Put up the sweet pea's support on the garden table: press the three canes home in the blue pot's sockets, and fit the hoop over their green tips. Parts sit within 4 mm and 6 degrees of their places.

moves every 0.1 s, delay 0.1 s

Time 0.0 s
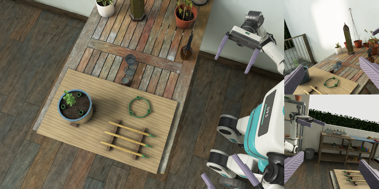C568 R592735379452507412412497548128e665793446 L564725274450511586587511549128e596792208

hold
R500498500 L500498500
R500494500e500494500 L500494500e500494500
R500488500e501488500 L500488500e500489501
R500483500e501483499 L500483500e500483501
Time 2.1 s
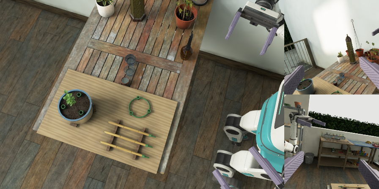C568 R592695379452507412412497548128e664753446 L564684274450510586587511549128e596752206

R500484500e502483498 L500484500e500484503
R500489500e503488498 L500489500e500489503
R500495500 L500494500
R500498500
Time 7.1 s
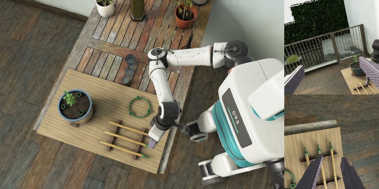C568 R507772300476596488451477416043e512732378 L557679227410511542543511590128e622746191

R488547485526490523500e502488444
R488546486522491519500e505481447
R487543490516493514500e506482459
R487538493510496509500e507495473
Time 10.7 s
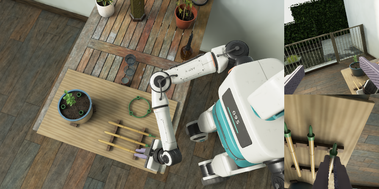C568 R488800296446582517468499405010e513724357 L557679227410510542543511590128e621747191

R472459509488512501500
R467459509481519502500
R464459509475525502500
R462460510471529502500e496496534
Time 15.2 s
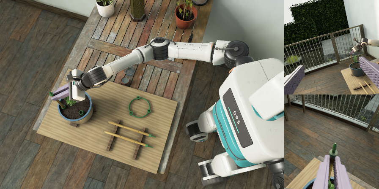C568 R397755349419557489486500599010e514730396 L557679227410510542543511590128e621747191

R500502501500500499500
R500498501
hold
hold
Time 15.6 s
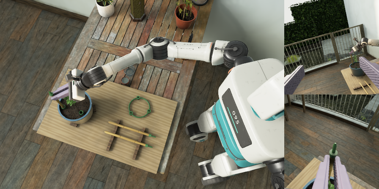C568 R397755349419557488486500599010e514730396 L557679227410511542543511590128e622747191

R500499500500500500518
R500501500
hold
hold
hold
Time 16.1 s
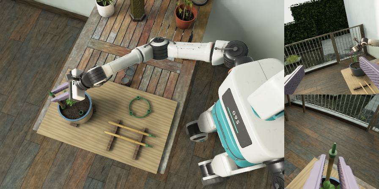C568 R397755349419557488486500599028e514730396 L557679227410510542543511590128e622747191

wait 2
R504498501
R508495501
R515492502502499500500
R524490501504497499500
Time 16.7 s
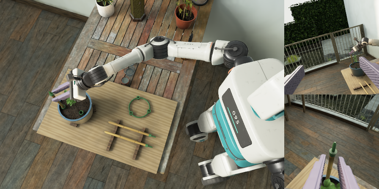C568 R399753350419557488486500599028e515730400 L557679227410510542543511590128e622747191

R533492499508492499500
R541495495513487499504
R547503491520480498500
R551509488526475497507
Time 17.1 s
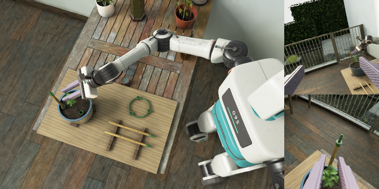C568 R415750348421560486471484594028e520729411 L557679228410510542543511590128e622747191

R553515485529472497500
R554519484531470497500
R554523483531470497500
R554525483531470497505
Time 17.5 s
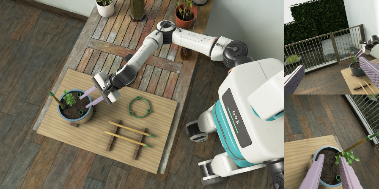C568 R438757341431570483436451560035e522726416 L557679227410510542543511590128e622747191

R553526483532469497500
R552527483532469497500
R552529483532469497500
R551530484532469497500
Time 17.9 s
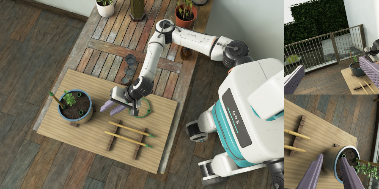C568 R461769334440579490420440498040e519725412 L557679227410510542543511590128e622747191

R549531485532470497500
R546532486531470497503
R543534487530471497500
R539535488529472497500
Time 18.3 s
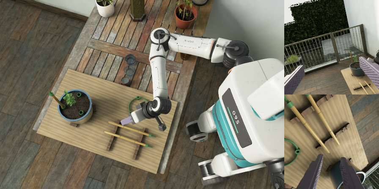C568 R482783327446584503434459437040e514726398 L557679227410511542543511590128e622747191

R530536490527475497500
R521536493523478498503
R512532496517484498500
R504526499511489498500
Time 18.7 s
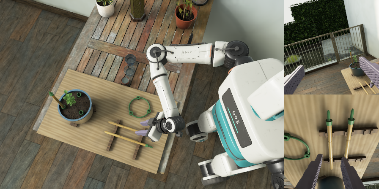C568 R494798323445582516462492408043e512729382 L557679227410511542543511590128e622747191

R499517500506494499500
R498509500
R499504500
hold
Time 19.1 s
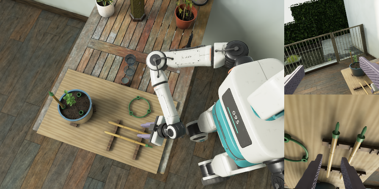C568 R494805323445581518469500405043e512731381 L557679227410511542543511590128e622747191

hold
hold
R496505501
R492511503500500500493
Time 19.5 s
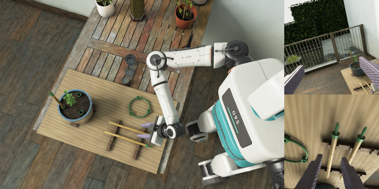C568 R493806323445581518469500405043e512731381 L557679227410510542543511590128e622747191

R489517504
R487520504500500500489
R489517504
R493511502
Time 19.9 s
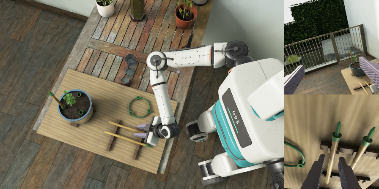C568 R488813325445581519469500405032e513733382 L557679227410510542543511590128e622747191

R497505501
hold
hold
R500500500500500500468
hold
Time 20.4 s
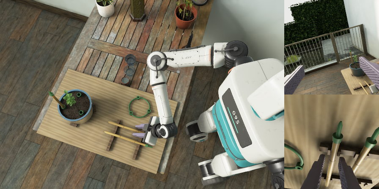C568 R487815325445581518469500405032e513734382 L557679227410510542543511590128e622747191

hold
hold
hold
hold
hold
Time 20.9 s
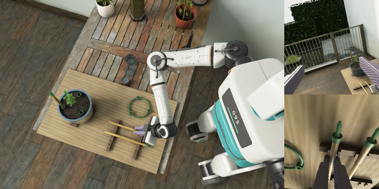C568 R487815325445581518469500405010e513734382 L557679227410510542543511590128e622747191

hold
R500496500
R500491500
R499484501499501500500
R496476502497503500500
